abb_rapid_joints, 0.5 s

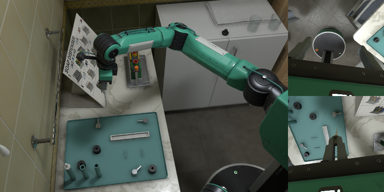R joints 81 82 -59 90 83 -105 33, 520 -637 303, 14 -7 -99, -46 -89 0, 6. L joints 104 13 -80 83 -77 105 -107, 578 -17 360, 0 0 -100, 0 -100 0, 110. Torso joints 632. Base. Camera 793 47 1175, -34 -50 -79, -83 56 0
T_ROB_R: MoveAbsJ [81.3,81.8,-58.9,89.8,83.0,-105.0,33.1], vmax, fine, tool0;
T_ROB_R: g_MoveTo 6.4;
T_ROB_L: MoveAbsJ [104.3,13.0,-79.8,83.3,-77.4,104.6,-106.9], vmax, fine, tool0;
T_ROB_L: g_MoveTo 110.0;
Set_torso [632.3];
Set_base [0.0,0.0,0.0];

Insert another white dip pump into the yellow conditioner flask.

T_ROB_R: MoveAbsJ [78.6,96.0,-58.0,90.9,87.7,-103.0,21.7], vmax, fine, tool0;
T_ROB_R: g_MoveTo 0.5;
T_ROB_L: MoveAbsJ [104.3,13.0,-79.9,83.2,-77.4,104.6,-106.9], vmax, fine, tool0;
